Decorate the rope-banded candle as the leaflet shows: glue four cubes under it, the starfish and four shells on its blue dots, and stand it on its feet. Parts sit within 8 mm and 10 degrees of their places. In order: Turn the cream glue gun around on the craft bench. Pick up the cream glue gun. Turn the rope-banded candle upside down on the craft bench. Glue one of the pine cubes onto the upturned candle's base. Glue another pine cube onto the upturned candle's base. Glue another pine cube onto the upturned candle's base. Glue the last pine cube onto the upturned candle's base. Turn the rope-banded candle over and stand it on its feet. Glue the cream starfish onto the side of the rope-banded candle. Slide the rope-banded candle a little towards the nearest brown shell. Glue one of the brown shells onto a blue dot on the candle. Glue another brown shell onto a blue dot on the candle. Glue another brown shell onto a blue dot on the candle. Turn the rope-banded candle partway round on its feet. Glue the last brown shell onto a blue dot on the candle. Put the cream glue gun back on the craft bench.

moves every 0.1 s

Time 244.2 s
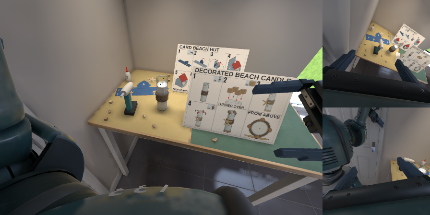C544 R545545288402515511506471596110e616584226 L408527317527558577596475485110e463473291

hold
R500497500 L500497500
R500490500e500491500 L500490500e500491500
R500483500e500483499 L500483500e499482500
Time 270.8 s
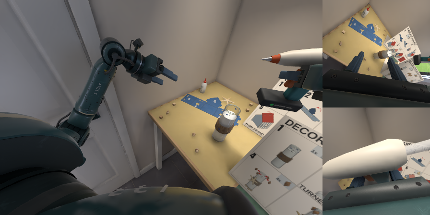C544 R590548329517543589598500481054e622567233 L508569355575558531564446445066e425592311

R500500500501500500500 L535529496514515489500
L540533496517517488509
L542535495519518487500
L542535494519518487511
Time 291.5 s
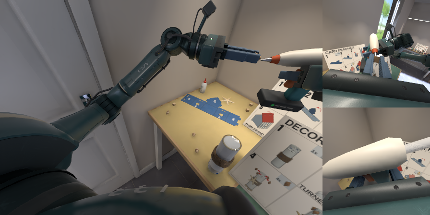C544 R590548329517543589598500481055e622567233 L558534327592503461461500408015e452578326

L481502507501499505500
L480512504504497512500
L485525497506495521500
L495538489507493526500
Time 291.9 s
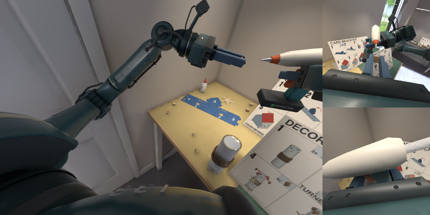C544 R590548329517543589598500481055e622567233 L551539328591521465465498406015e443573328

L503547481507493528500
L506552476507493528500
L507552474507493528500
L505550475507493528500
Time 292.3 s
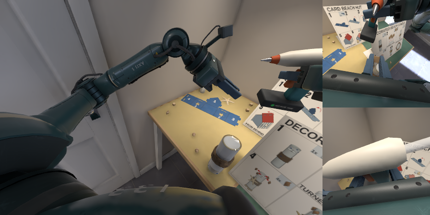C544 R590548329517543589598500481055e622567233 L553560318578559478477496403015e444565331

L502548477507493528500
L499546481507493528500
L497543486507494526500
L496536493505496519500
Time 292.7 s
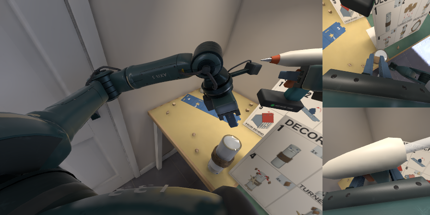C544 R590548329517543589598500481055e622567233 L553580311550586493488499401015e457559333

L497528497503497511500
L498515500
hold
L500500500
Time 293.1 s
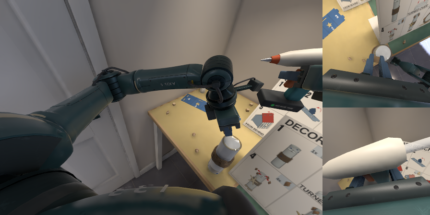C544 R590548329517543589598500481055e622567233 L552587310542591496490500400015e460559332

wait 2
L500501499
L501503498
L501504497
L501504498
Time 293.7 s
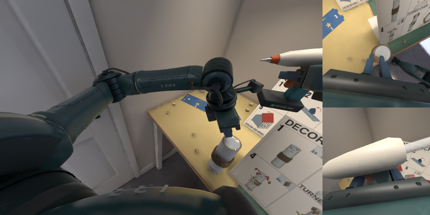C544 R590548329517543589598500481055e622567233 L553588309542591496490500400015e460560332

L500504499
L500505499
L500505500
L500505500
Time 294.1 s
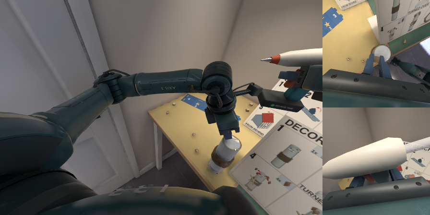C544 R590548329517543589598500481055e622567233 L553590309542591496490500400015e460561332

L500505500
L500505500
L500504500
L500500500
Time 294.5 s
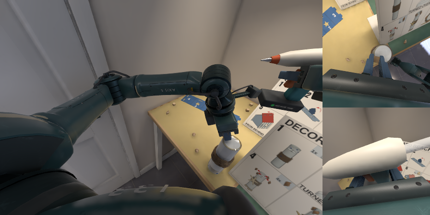C544 R590548329517543589598500481055e622567233 L553592309542590496490500400015e460562332

hold
hold
hold
hold
hold
hold
L499501500
hold
hold
L500501500
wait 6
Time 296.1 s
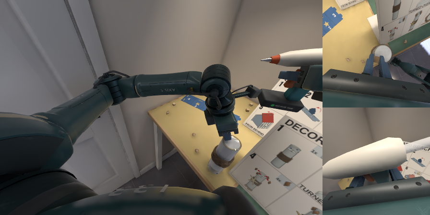C544 R590548329517543589598500481055e622567233 L553592309542591496490500400015e460562332

L500501500500500500507
hold
hold
hold
L500494499
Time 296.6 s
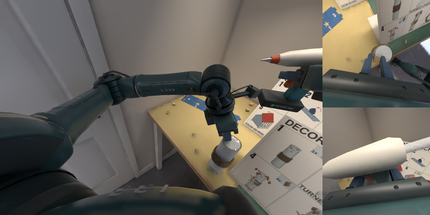C544 R590548329517543589598500481055e622567233 L553592309542590496490500400022e460562332

L500483499
L497470502499498501500
L491463507498494501500
L482462515498489502504
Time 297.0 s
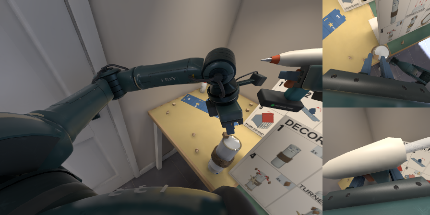C544 R590548329517543589598500481055e622567233 L551581310542591496494499400022e460556333

L470466524498484503500
L462471530497481503510
L457475532497479503500
L456477533499477503507
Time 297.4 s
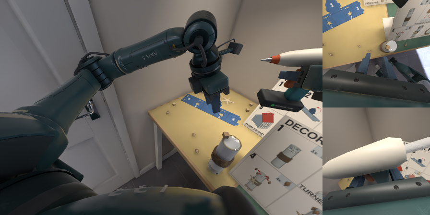C544 R590548329517543589598500481055e622567233 L537569322538592503520495402032e449549335

L457477533500476503500
L459475534502475501507
L461473535504474499500
L462470536507474496500
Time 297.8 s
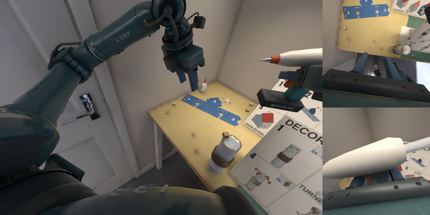C544 R590548329517543589598500481055e622567233 L519558336533593519554497416046e435543334

L465468537510475493500
L470472534511479492500
L478477527510485492500
L487485517507492494500
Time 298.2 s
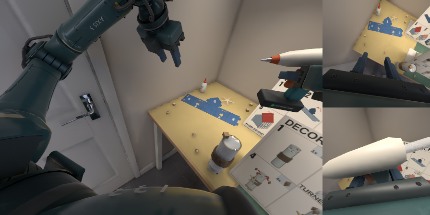C544 R590548329517543589598500481055e622567233 L507546350534584541577500436046e424540331

L495494507504497497500
L499499501
L500500500
hold
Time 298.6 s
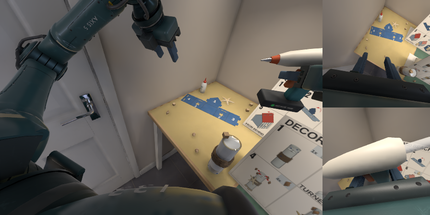C544 R590548329517543589598500481055e622567233 L505545352535582545579500438046e422540330

B500498495
B501493482
B501487465
B502481449
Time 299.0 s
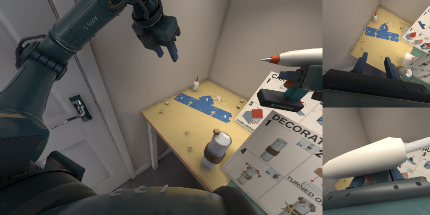C544 R590548329517543589598500481055e621567235 L505545352535582545579500438046e419540328

B502477439
B502476436
B501478442
B501483454
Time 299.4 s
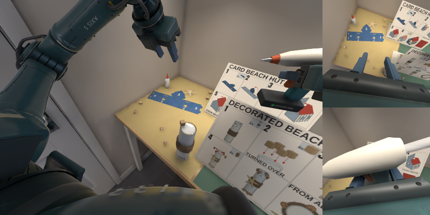C544 R590548329517543589598501481055e620567235 L505545352535582545579500438046e419540329

B500489471
hold
hold
hold
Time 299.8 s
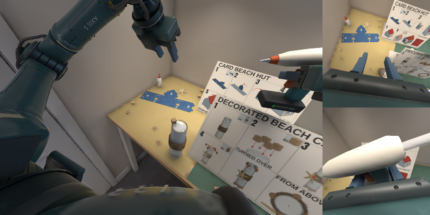C544 R590548329517543589598500481055e622567232 L505545352535582545579500438046e422540330

hold
hold
hold
hold
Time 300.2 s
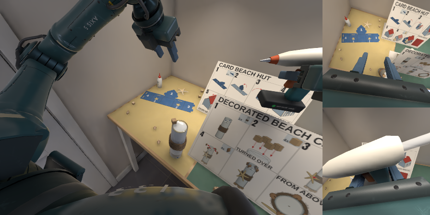C544 R590548329517543589598500481055e622567233 L505545352535582545579500438046e422540330

L492512508499493500500
L484525517499486500500
L478536524498481500500
L474541528497478500500
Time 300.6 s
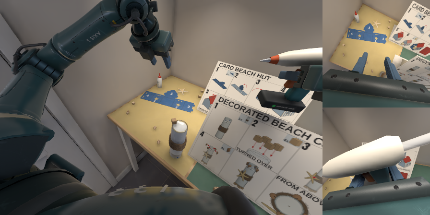C544 R590548329517543589598500481055e622567233 L498556360526583549590499456046e418543328

L472543530497476499500
L472543530498476499500
L472542529498477500500
L472542529498477500500
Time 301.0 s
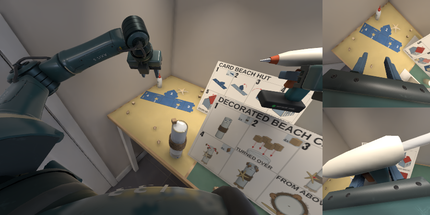C544 R590548329517543589598500481055e622567233 L487574373509585552599496489046e413550325

L471541529497477500500
L470541530497477500500
L471540530498478500500
L471540529498478500500
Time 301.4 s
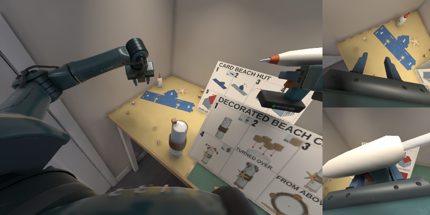C544 R590548329517543589598500481055e622567233 L475591385492587548597496522046e413555324

L471539529498478500500
L471539529498478500500
L472540529498478500500
L472540528498478500500
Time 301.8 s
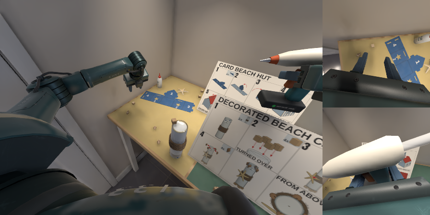C544 R590548329517543589598500481055e622567233 L462608398478589540585498553046e417560326

L474542526498477499500
L476543524498475499500
L482545517498475500500
L489543510498478500500
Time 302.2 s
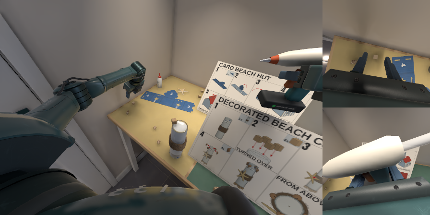C544 R590548329517543589598500481055e622567233 L453627407466590526561500579046e430566328

L495536504499486500500
L499526501
L501513500
L501504500
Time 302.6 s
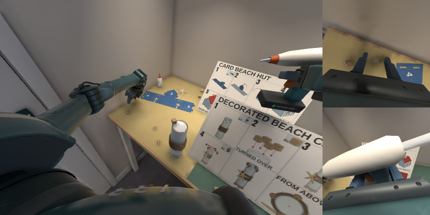C544 R590548329517543589598500481055e622567233 L452637407464591523555500584046e439570329

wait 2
L501501500
L502503500
L502505500500499500500
L502505500
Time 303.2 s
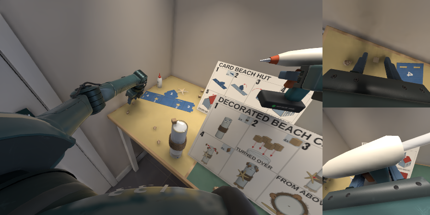C544 R590548329517543589598500481055e622567233 L453638407464591523554500584046e440571329

L503505500500499499484
L502505500
L501505500500499500500
L501505500
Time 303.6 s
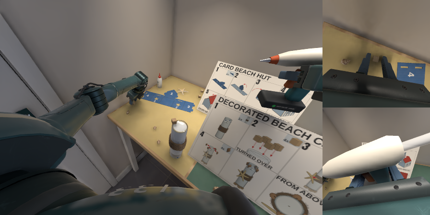C544 R590548329517543589598500481055e622567233 L454640407465591522553500585030e443571329

L501505500
L500505500
L499505500
L500505500
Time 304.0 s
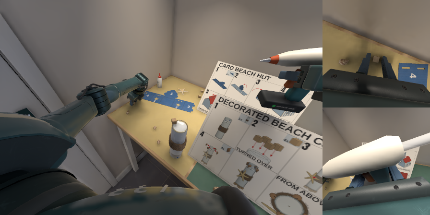C544 R590548329517543589598500481055e622567233 L454642408464591522553500585030e444572329

L500505500
L500505500
L500500500
hold
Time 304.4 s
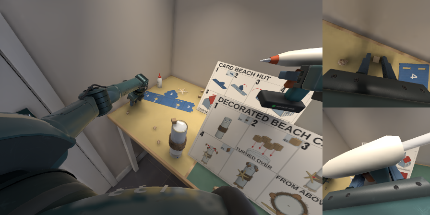C544 R590548329517543589598500481055e622567233 L454643408464591523553500585030e445572329

hold
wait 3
L500499500
L500499500500500500482
hold
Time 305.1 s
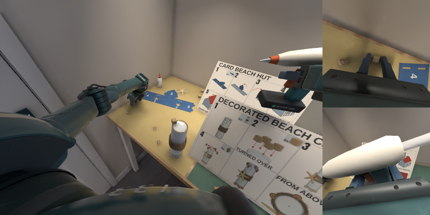C544 R590548329517543589598500481055e622567233 L454643408464591522553500585025e445572329

hold
L500499500
hold
hold
L500500500500500500497
hold
L500500500
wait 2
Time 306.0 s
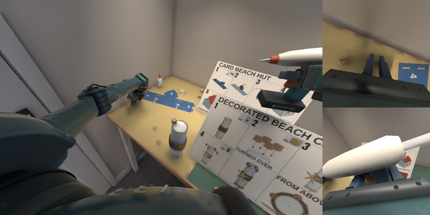C544 R590548329517543589598500481055e622567233 L454642408464591522553500585015e445572329

L500489500
L500478500502502499500
L503471501506509498500
L507471500510516498500
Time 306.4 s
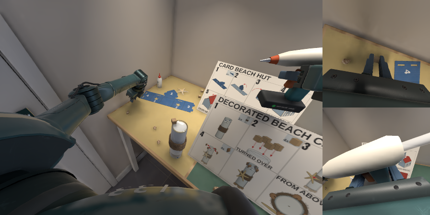C544 R590548329517543589598500481055e622567233 L455635408467590528557496582015e436570329

L514468498513522497500
L521465494514525496500
L528461490514527495500
L533460487513527495500
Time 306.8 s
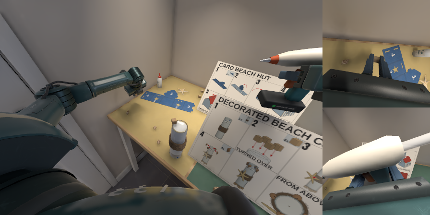C544 R590548329517543589598500481055e622567233 L462620405486583554581478555015e417566323

L536461484512527495500
L538461482511527495500
L539461480511528494500
L541461478511528494500
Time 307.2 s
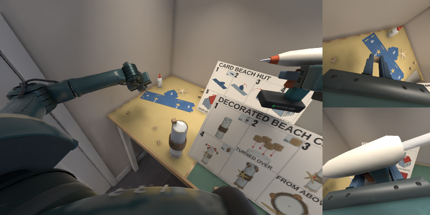C544 R590548329517543589598500481055e622567233 L478603398516572567593466515015e407562319

L541462476511527494500
L541462474511527494500
L540463472510527493500
L541463470509527493500e492489497
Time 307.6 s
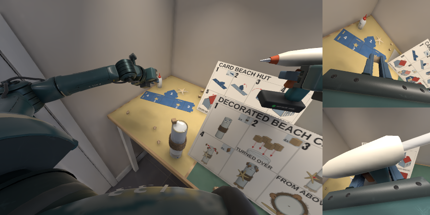C544 R590548329517543589598500481055e622567233 L495587386548559565587459472015e402558316

L540464469509527493500
L540464467510527493500
L538464466510527492500
L537464465510526491500
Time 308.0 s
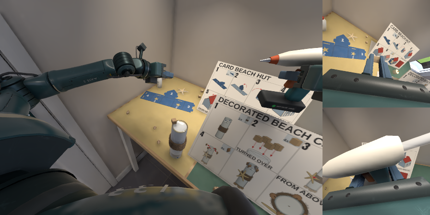C544 R590548329517543589598500481055e622567233 L512572373576544548565458436015e401555316

L537465463510526491500
L537466462510526491500
L536466461510526491500
L535466460511526490500
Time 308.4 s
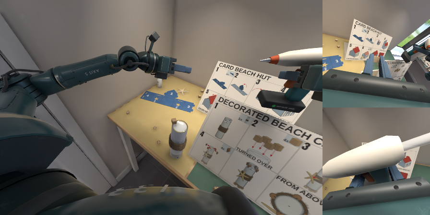C544 R590548329517543589598500481055e622567233 L527557357594528521531463412015e406555320

L535468459512526490500
L534470459512526490500
L534472460513526489500
L532476463514525488500
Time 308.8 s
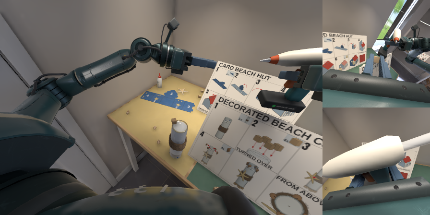C544 R590548329517543589598500481055e622567233 L541544340598513488491478403015e419563326

L531483467515523489500
L529488473514520489500
L526494480510513493500
L522499487505506497500
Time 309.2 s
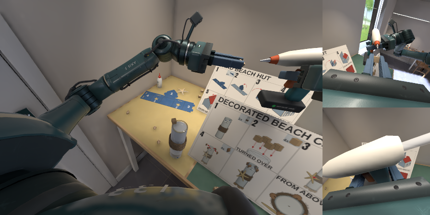C544 R590548329517543589598500481055e622567233 L553539328593504462462499407015e438571329

L513500493
hold
hold
hold
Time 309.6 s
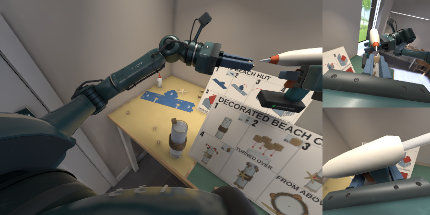C544 R590548329517543589598500481055e622567233 L557539327592504461461500408015e441571329

R500499500500500500506 L500494500
L501489500
L503488500499500500500
L504490499
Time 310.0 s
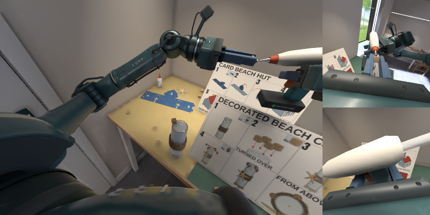C544 R590548329517543589598500481054e622567233 L558535327592504461461500408015e442569330

hold
hold
hold
R500499499500500500490
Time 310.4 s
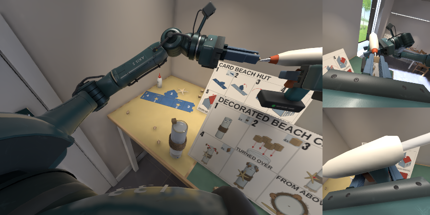C544 R590548329517543589598500481053e622567233 L558534327592503461461499408015e443568330

hold
hold
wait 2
L500499500
hold
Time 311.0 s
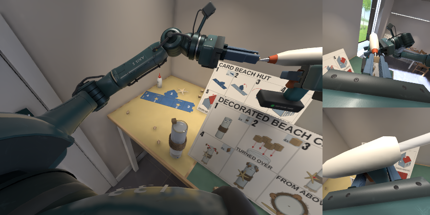C544 R590548329517543589598500481048e622567233 L558534327592503461461500408015e443568330

hold
hold
R499500500500500500508
hold
R500499500500500500508
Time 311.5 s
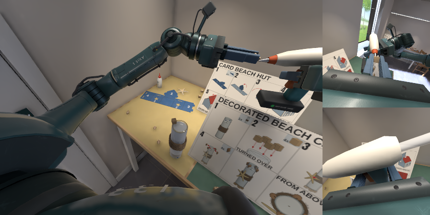C544 R590548329517543589598500481051e622567233 L558534327592503461461500408015e443568330

hold
R500499499500500501508
hold
R499499500500500500508
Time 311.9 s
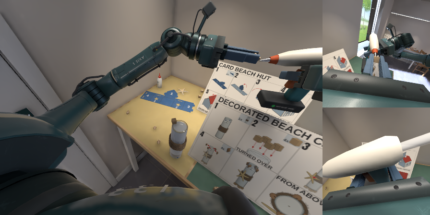C544 R590548329517543589598501481053e622567233 L558534327592503461461500408015e443568330

R500499500
R500499500500500500508
hold
R500499499500500500508
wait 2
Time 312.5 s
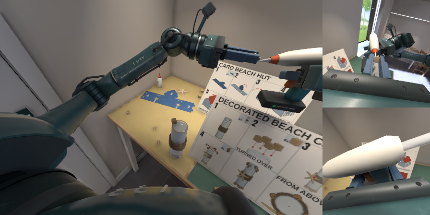C544 R590548329517543589598500481054e622567233 L558534327592503461461500408015e443568330

R499499500500500500508 L490500504
L479501508500499503500
R499499500 L471508509501495510500e467483500
L469517507502491518500
